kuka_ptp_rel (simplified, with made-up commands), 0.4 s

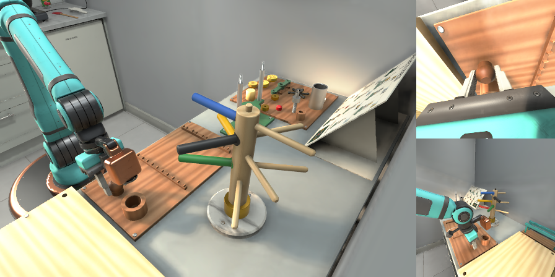R joints 0 -6 119 2 52 -8, 625 4 31, 26 3 -97, -12 99 0, 40. Camera 1182 -145 580, -60 52 -61, 67 74 -2

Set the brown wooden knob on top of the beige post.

PTP_REL {A1 -2.11, A2 1.30, A3 -9.36, A4 -0.79, A5 8.02, A6 2.65}
GRIP(30.1)
